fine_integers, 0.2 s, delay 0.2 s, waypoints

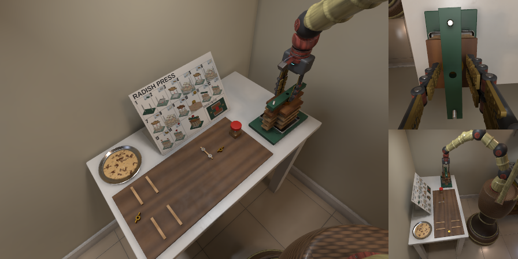R 694 10 193, 1 1 -100, 80 60 1, 46. Camera 47 335 801, 62 6 -78, -1 -100 -8
69390,997,19288,13964,28101,143,4561

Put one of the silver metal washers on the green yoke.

69254,1000,20162,13968,28131,93,4559
